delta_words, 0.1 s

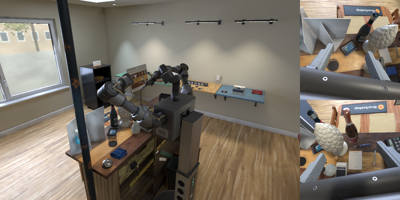R -62 575 1755, -68 70 23, 32 0 95, 110. L -300 540 1372, -46 70 55, 76 -1 65, 70. Base. Camera 1001, 0 38 92, 100 0 0

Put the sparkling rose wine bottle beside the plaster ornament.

R right 16 up 12 near 9 tipnear 1 cw 4 tipright 2 L away 1 B500500500
